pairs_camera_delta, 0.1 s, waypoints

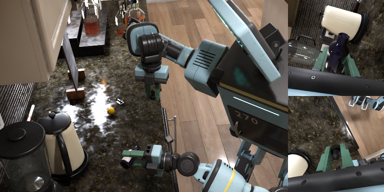R 33 1 1359, 6 81 58, 96 11 -25, 22. L -57 210 1275, -97 -5 24, 12 74 66, 35. Camera 1039, -7 -81 -58

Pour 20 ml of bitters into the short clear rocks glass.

R: position x=+0 y=-1 z=+0 rotation rx=+0.2 ry=+0.5 rz=+0.0 grip=-9 | L: position x=+0 y=+2 z=+1 rotation rx=-5.8 ry=-1.9 rz=+3.2 grip=-5
